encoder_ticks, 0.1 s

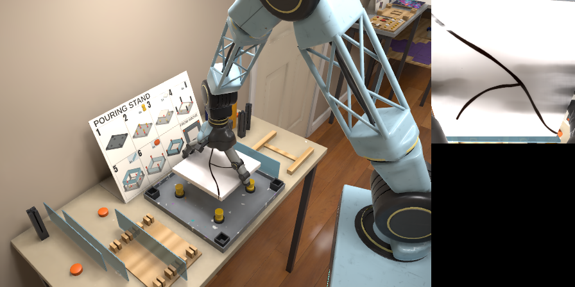R joints -6 29 -33 125 31 32 -30, 550 -189 116, 2 0 -100, 94 -33 2, 152, tips 0 -114 161, 30 111 164, 0 111 164, -30 111 164. Torso joints 551. Base. Camera 251 622 897, 27 -73 -62, -94 -35 0
1974,2383,1674,3468,2401,2416,1705,152,0,-114,161,30,111,164,0,111,164,-30,111,164,551,0,0,2048

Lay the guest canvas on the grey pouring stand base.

1990,2405,1702,3471,2425,2391,1691,152,0,-105,167,30,105,168,0,106,167,-30,104,168,551,0,0,2048
